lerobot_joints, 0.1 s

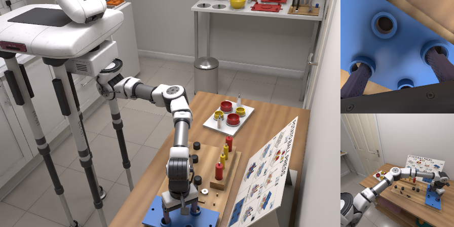R joints 8 98 98 66 79 86 -28, 726 -418 42, -1 0 -100, -71 -70 1, 88. Torso joints 607. Base. Camera 1005 -1051 967, -34 74 -58, 92 38 -6
{"j1.pos": 8.0, "j2.pos": 98.0, "j3.pos": 97.7, "j4.pos": 65.7, "j5.pos": 79.1, "j6.pos": 86.5, "j7.pos": -27.6, "grip.pos": 80, "t1.pos": 607.2, "forward.pos": 0.0, "left.pos": 0.0, "turn_left.pos": 0.0}

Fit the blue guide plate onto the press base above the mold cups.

{"j1.pos": 6.5, "j2.pos": 101.2, "j3.pos": 95.7, "j4.pos": 66.7, "j5.pos": 77.0, "j6.pos": 89.4, "j7.pos": -28.3, "grip.pos": 70, "t1.pos": 607.5, "forward.pos": -0.1, "left.pos": -0.1, "turn_left.pos": 0.0}
